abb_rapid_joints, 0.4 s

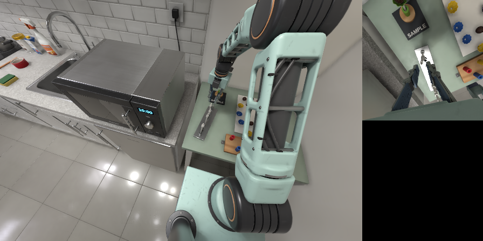R joints -16 37 -3 97 2 47 27, 534 120 144, -1 -1 -100, -26 -97 1, 26. Torso joints 450. Camera -13 156 722, 51 15 -85, 29 -96 0
MoveAbsJ [-15.7,37.0,-2.7,96.9,1.5,46.7,27.2], vmax, fine, tool0;
g_MoveTo 25.7;
Set_torso [450.0];

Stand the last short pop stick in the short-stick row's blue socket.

MoveAbsJ [-15.8,37.3,-2.6,96.6,1.7,46.3,27.3], vmax, fine, tool0;
